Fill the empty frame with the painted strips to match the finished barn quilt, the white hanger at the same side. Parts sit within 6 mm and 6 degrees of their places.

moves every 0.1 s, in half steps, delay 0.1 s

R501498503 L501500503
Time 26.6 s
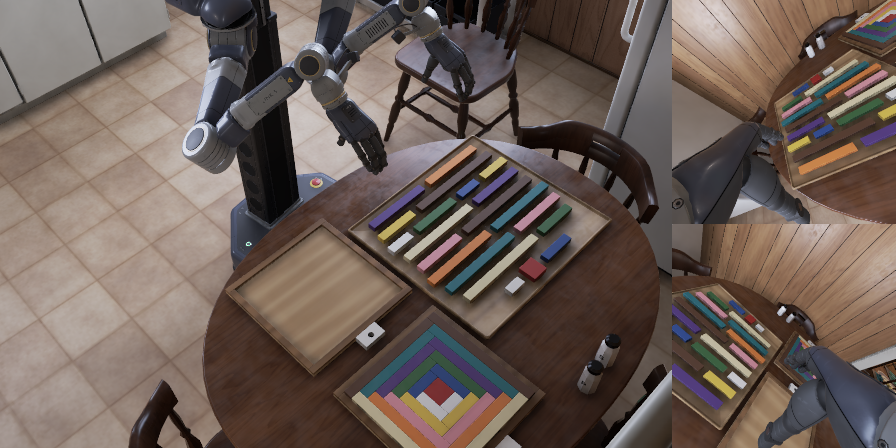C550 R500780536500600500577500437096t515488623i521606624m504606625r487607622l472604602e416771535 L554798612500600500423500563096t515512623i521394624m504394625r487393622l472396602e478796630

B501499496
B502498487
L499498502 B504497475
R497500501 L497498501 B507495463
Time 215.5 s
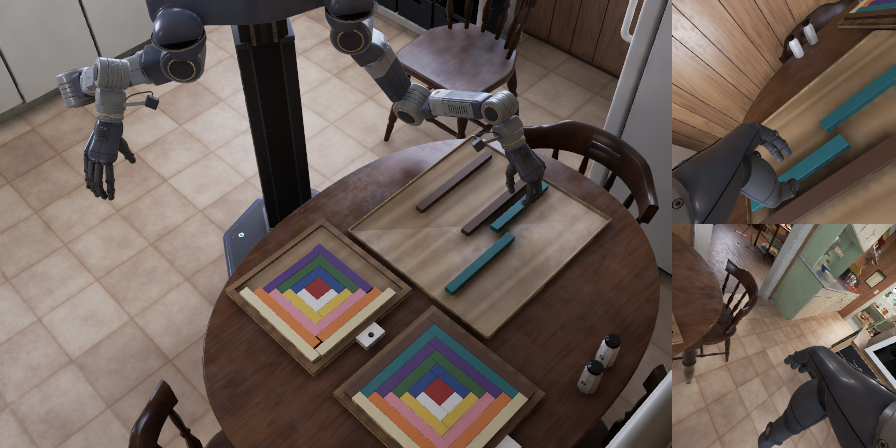C550 R361793536500600500472500404096t515488623i521606624m504606625r487607622l472604602e322784608 L602843558500600499433500574032t515477624i524430626m506430626r490460566l479461560e538825629

L505508503501498498500
hold
hold
L499498502
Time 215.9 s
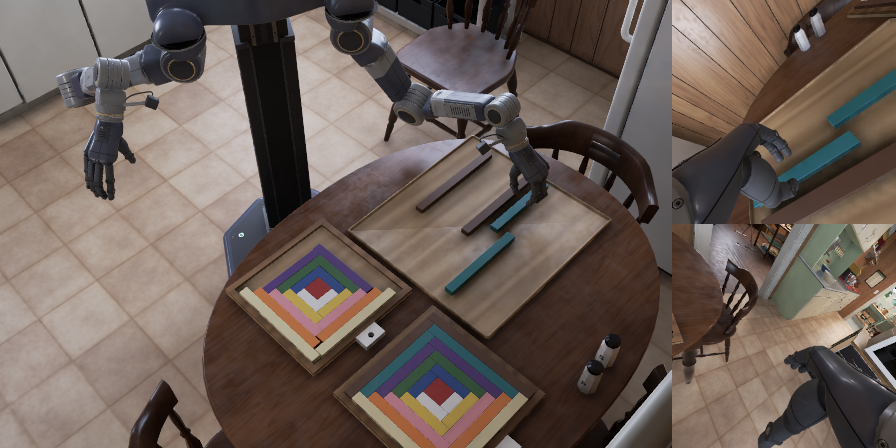C550 R361793536500600500472500404096t515488623i521606624m504606625r487607622l472604602e322784608 L603844559500600500431500573032t515477624i524430626m506430626r490460566l479461560e538826629

hold
hold
hold
L497498501
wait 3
L499516502
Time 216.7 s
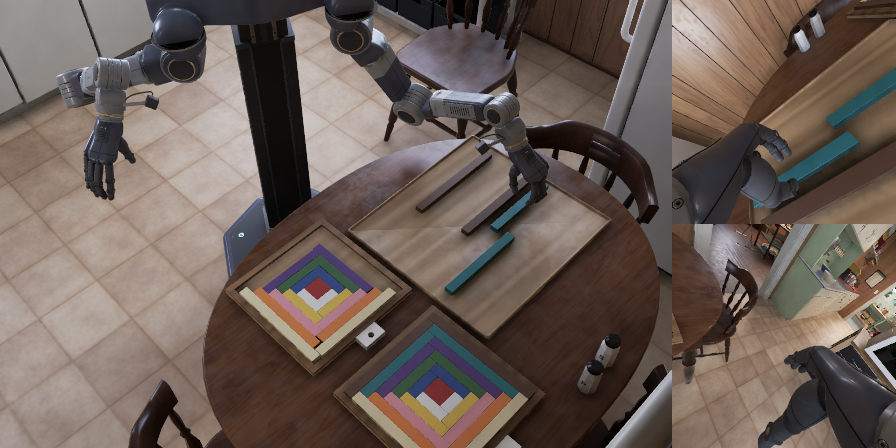C550 R361793536500600500472500404096t515488623i521606624m504606625r487607622l472604602e322784608 L603844559500600500432500573032t515477624i524430626m506430626r490460566l479461560e537826629

L498530503
L498532503
L499526502t500495500i500505500m500505500
L499518502i500506500m500506500
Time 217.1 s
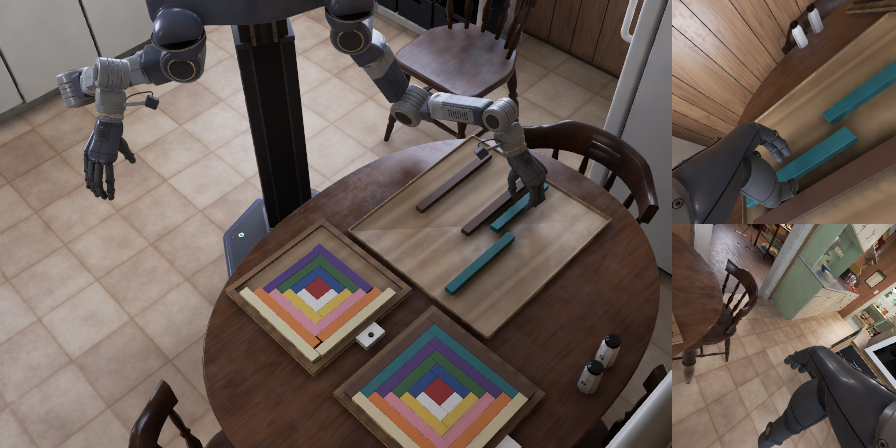C550 R361793536500600500472500404096t515488623i521606624m504606625r487607622l472604602e322784608 L602850559500600500432500573032t515477624i524430626m506430626r490460566l479461560e534827629

L501510503t500495500i500506500m500506500
L501504503t500496500i500505500m500504500
Lt500499499i500502499m500501499
Lt501492498i499504499m500504498r500500499l500499499
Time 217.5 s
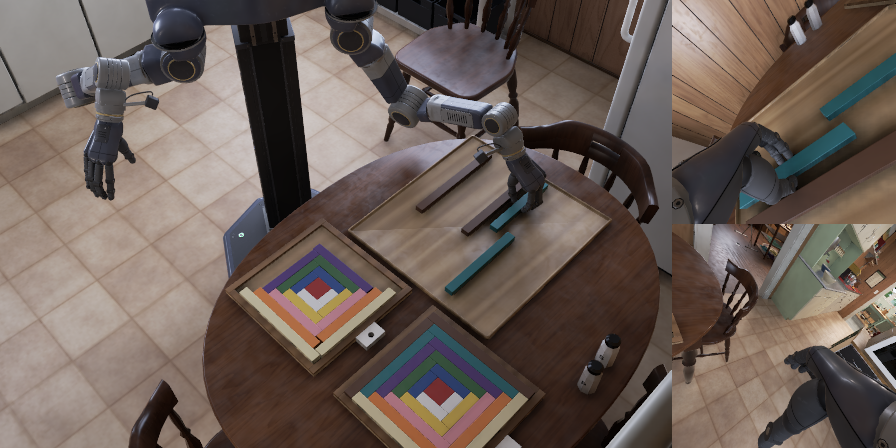C550 R361793536500600500472500404096t515488623i521606624m504606625r487607622l472604602e322784608 L603852559500600500432500573021t515473625i524436626m506436626r490460566l479461560e534828629

Lt502484495i499507497m500507496r500500497l501500497
Lt502480494i499509497m500509496l501500497
L499490502r500500497l501499497
L497478501i498509497m500509497r500500497l501500497
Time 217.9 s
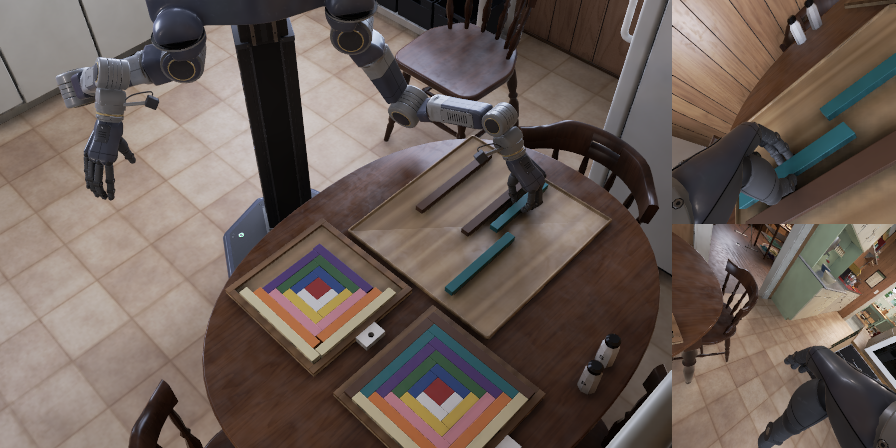C550 R361793536500600500472500404096t515488623i521606624m504606625r487607622l472604602e322784608 L602852559500600500432500573019t515471624i524437625m506437625r490460563l479461556e534828629

L489460498l500500498
L473448494498500499500r500500497l500500498
L442456486497500498500
L413472479495500497500r500499497l500499498
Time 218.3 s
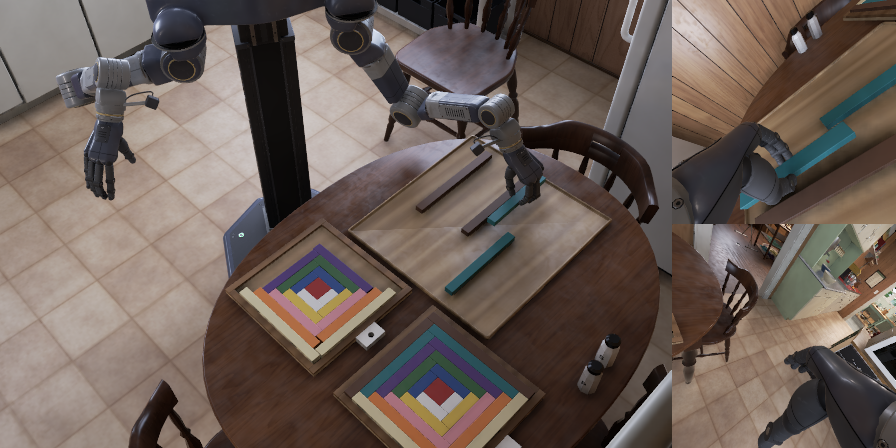C550 R361793536500600500472500404096t515488623i521606624m504606625r487607622l472604602e322784608 L596843557501600499431502573019t515471624i523437625m507437625r490460559l479460554e533828629

L398486476495500497500e447526504
L396496477496500495500e442526505
L397500475494500494500r500499499l500499499e438524503
L397500475493500496500
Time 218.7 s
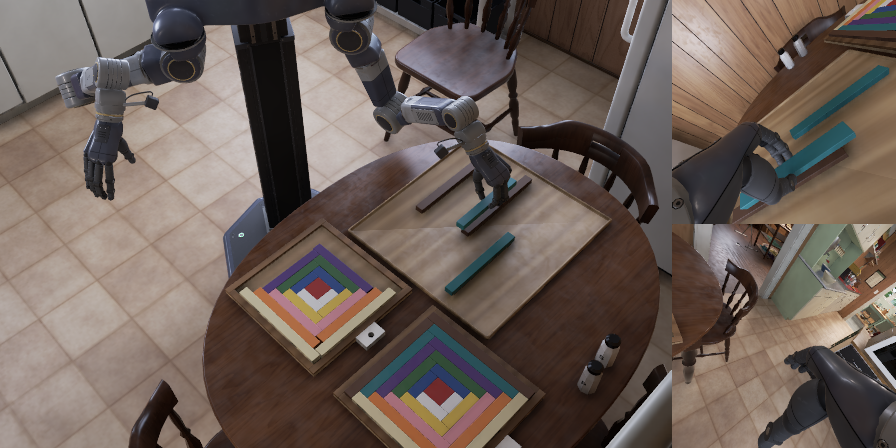C550 R361793536500600500472500404096t515488623i521606624m504606625r487607622l472604602e322784608 L574841551505600495431507572019t515471624i523437625m507437625r490459557l478459552e520834629

L397498475495500497500
L397500475495500497500r500499499l500499499
L397500475495500497500
L397500475495500497500
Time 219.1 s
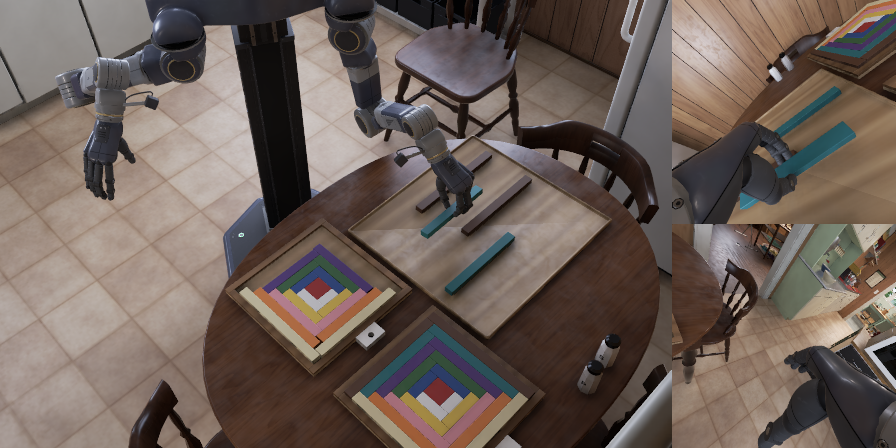C550 R360793536500600500472500404096t515488623i521606624m504606625r487607622l472604602e322784608 L551841545509599491432513572019t515471624i523437625m507437625r490458556l478458551e507837630

L397500475495500497500
L398500476496502495500
L398500476496502495500
L398500473493500496500
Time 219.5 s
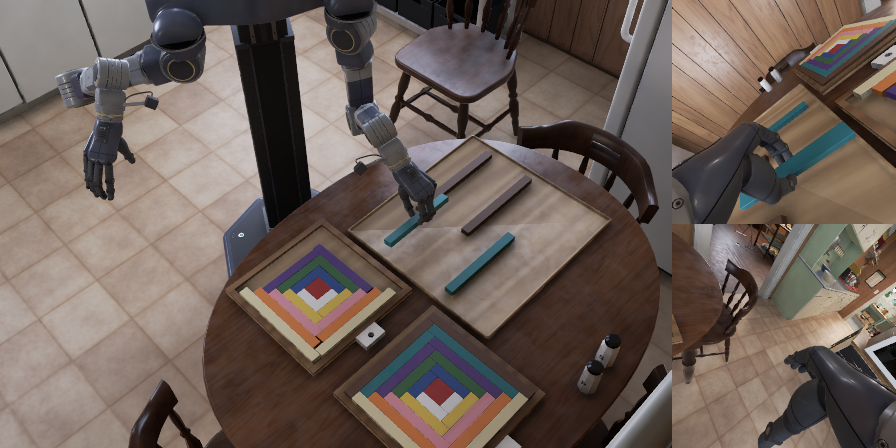C550 R360793536500600500472500404096t515488623i521606624m504606625r487607622l472604602e322784608 L528841539512598487433518572019t515471624i523437625m507437625r490458556l478458551e502838631

L397500475495500497500e533496476
L398500476495500497500e547492457
L401500476495500497500
L398500473495500497500
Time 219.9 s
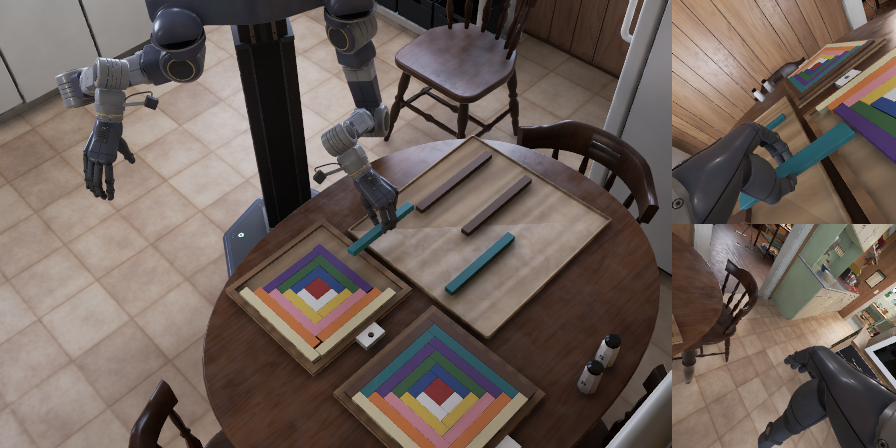C550 R360793536500600500472500404096t515488623i521606624m504606625r487607622l472604602e322784608 L506841533516597483433523571019t515471624i523437625m507437625r490458556l478458551e510836622

L397500475495500497500
L397498475495500497500
L397498475495500497500
L396498477495500497500
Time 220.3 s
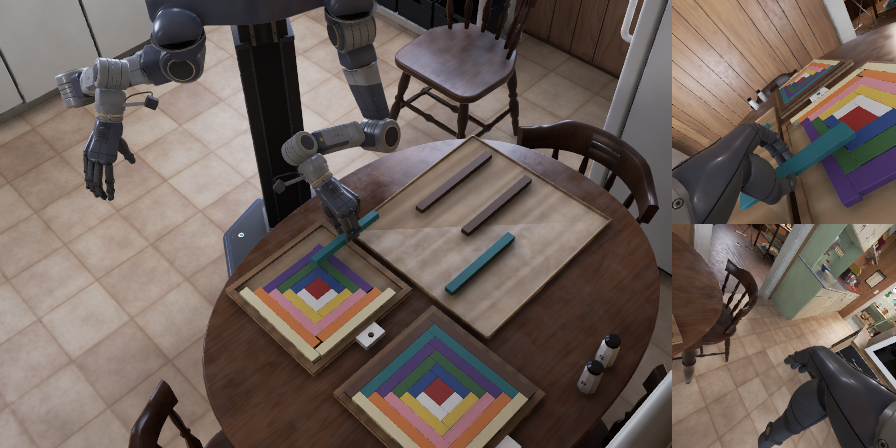C550 R360793536500600500472500404096t515488623i521606624m504606625r487607622l472604602e322784608 L483841527520596479434528569019t515471624i523437625m507437625r490458556l478458551e511831602

L396500477495502497500e454468417
L398500476495502497500e446466426
L406500479495500497500e439468440
L417502481495500497500e438470457
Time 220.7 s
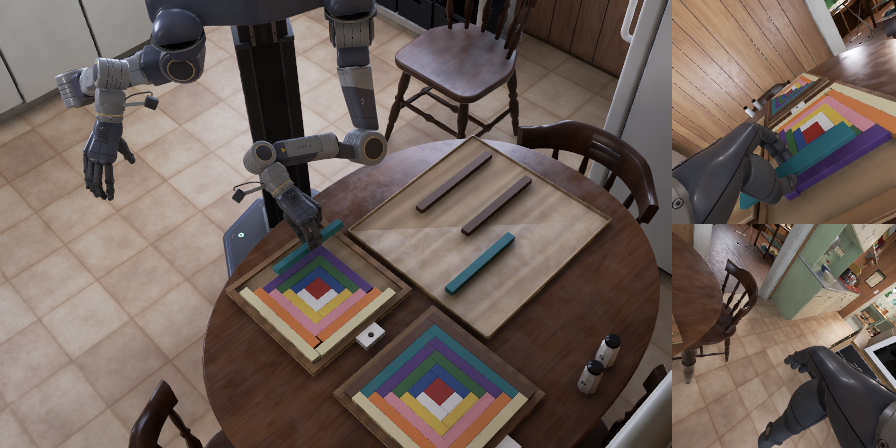C550 R360793536500600500472500404096t515488623i521606624m504606625r487607622l472604602e322784608 L461841521523594476435533568019t515471624i523437625m507437625r490458556l478458551e499824586

L433508485497502498500e448476470
L450512489
L470514495498500499500
L487512498498500499500
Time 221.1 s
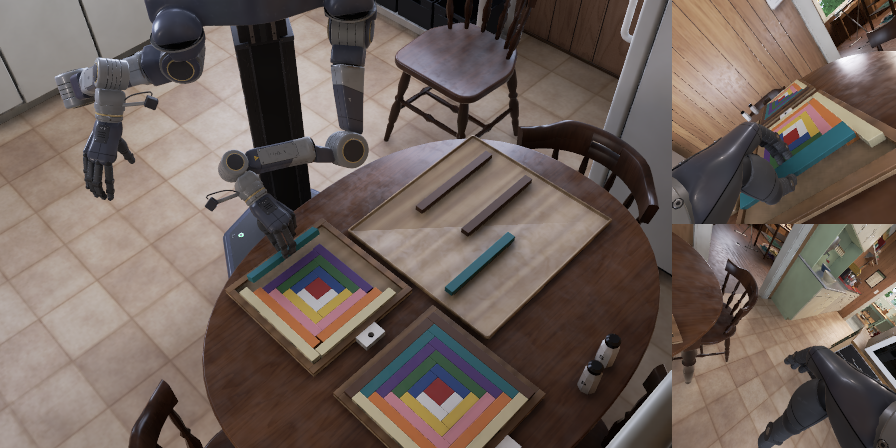C550 R360793536500600500472500404096t515488623i521606624m504606625r487607622l472604602e322784608 L449844518525593474436536568019t515471624i523437625m507437625r490458556l478458551e490820581

L497506501
hold
hold
Lt501481494i500508498r499499500
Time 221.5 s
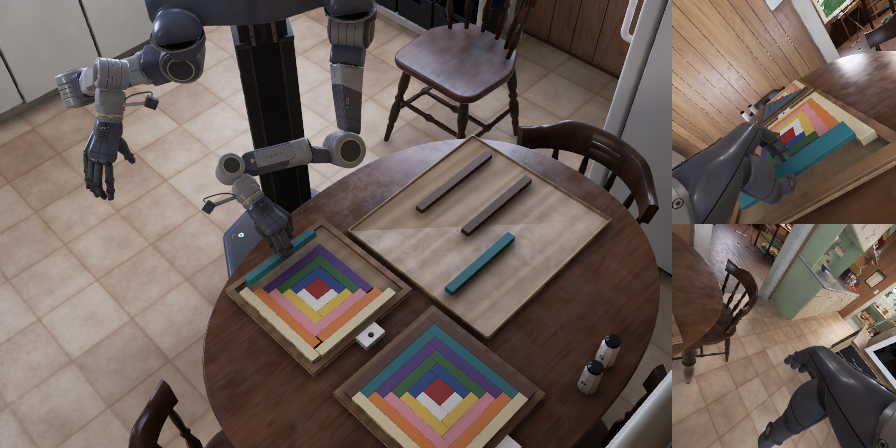C550 R360793536500600500472500404096t515488623i521606624m504606625r487607622l472604602e322784608 L449845518525593474436536568019t515471624i523437625m507437625r490458556l478458551e489820581

hold
hold
hold
L503498502
